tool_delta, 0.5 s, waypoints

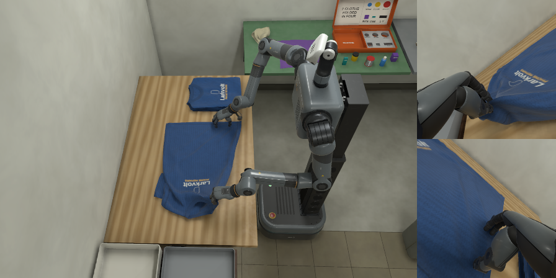R 8 1737 1344, -1 100 0, -100 -1 2, 65, tips 17 6 124, 27 87 125, 6 88 125, -16 87 121. L -37 1639 793, -29 96 1, 96 29 -1, 0, tips 16 -38 125, 24 -54 125, 6 -52 127, -13 -48 121. Base. Camera 1758, -4 81 58, 100 5 0

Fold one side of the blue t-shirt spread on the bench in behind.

R500500506501500500497t500503500i499498500m500497500r500498500 L500500499501500500500t505468485i499519491m500513493r500500500 B500500500
